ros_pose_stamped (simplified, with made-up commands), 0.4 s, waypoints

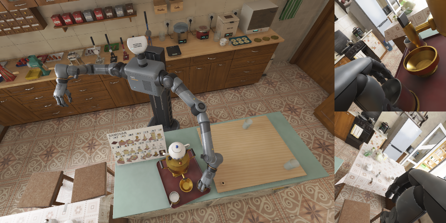R 503 -371 484, 18 3 -98, 97 17 18, 28, tips 17 25 123, 26 69 125, 6 69 124, -13 40 67. L 581 630 64, 20 -4 -98, -97 12 -20, 60, tips 16 -8 124, 27 -84 125, 6 -84 124, -14 -43 56. Base. Camera 861 574 1238, -53 -28 -80, -37 93 -8
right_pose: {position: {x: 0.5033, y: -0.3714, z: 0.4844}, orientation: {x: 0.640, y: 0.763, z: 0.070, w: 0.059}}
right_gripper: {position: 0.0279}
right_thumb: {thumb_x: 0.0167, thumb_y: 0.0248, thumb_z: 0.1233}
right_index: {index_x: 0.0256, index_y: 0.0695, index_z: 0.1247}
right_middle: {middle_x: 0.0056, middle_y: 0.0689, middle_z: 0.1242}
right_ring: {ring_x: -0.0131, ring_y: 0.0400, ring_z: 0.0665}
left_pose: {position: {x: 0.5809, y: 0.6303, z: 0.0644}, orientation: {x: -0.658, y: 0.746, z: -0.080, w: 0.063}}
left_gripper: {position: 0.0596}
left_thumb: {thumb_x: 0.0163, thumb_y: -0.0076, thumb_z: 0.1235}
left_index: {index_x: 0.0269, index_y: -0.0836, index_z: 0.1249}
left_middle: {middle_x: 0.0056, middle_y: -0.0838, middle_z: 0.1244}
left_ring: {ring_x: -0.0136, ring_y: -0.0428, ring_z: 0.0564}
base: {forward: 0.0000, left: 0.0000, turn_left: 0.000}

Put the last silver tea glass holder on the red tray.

right_pose: {position: {x: 0.5032, y: -0.3716, z: 0.4843}, orientation: {x: 0.640, y: 0.763, z: 0.070, w: 0.059}}
right_gripper: {position: 0.0277}
right_thumb: {thumb_x: 0.0168, thumb_y: 0.0249, thumb_z: 0.1233}
right_index: {index_x: 0.0255, index_y: 0.0686, index_z: 0.1243}
right_middle: {middle_x: 0.0056, middle_y: 0.0691, middle_z: 0.1242}
right_ring: {ring_x: -0.0132, ring_y: 0.0400, ring_z: 0.0658}
left_pose: {position: {x: 0.5808, y: 0.6304, z: 0.0537}, orientation: {x: -0.658, y: 0.746, z: -0.080, w: 0.062}}
left_gripper: {position: 0.0445}
left_thumb: {thumb_x: 0.0176, thumb_y: -0.0268, thumb_z: 0.1218}
left_index: {index_x: 0.0260, index_y: -0.0734, index_z: 0.1237}
left_middle: {middle_x: 0.0056, middle_y: -0.0746, middle_z: 0.1224}
left_ring: {ring_x: -0.0134, ring_y: -0.0429, ring_z: 0.0564}
